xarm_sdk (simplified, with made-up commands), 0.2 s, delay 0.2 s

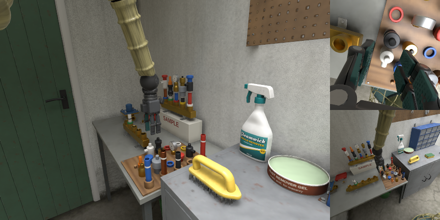R 737 -265 134, 0 0 -100, -68 -73 0, 46. Camera 16 -543 449, 92 27 -28, 27 -96 -4
arm.set_servo_cartesian([736.7, -265.1, 134.1, 179.8, -0.1, -42.9])
arm.set_gripper_position(347)

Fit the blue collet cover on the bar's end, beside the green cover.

arm.set_servo_cartesian([674.1, -338.9, 98.5, 179.5, -0.1, -43.0])
